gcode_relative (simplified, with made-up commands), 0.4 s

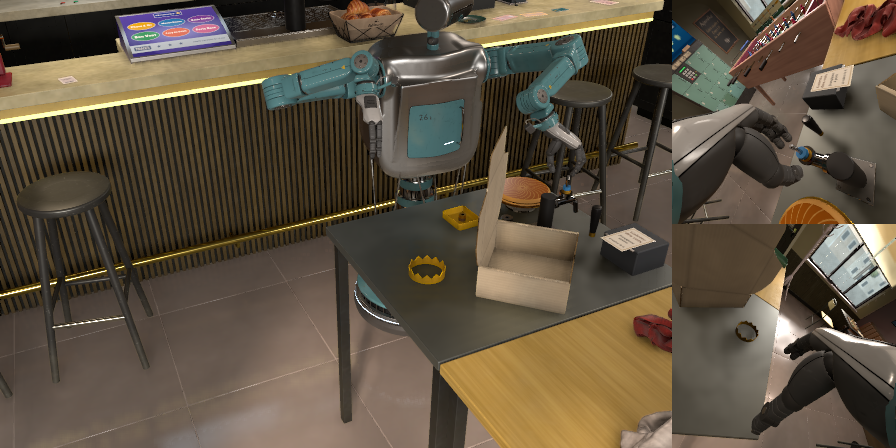R 426 -330 271, 0 0 -100, 97 -26 0, 96, tips 15 -12 123, 21 106 124, 4 106 125. L 596 179 179, 1 0 -100, -56 -83 -1, 38, tips 15 -20 124, 24 -73 125, 6 -73 125. Base. Camera 1997 -938 997, -83 26 -50, 31 95 -3

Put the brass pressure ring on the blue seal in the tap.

T2 G91 G1 X-75.0 Y-60.9 Z3.5 A0.0 B0.1 C-5.5 S38.3
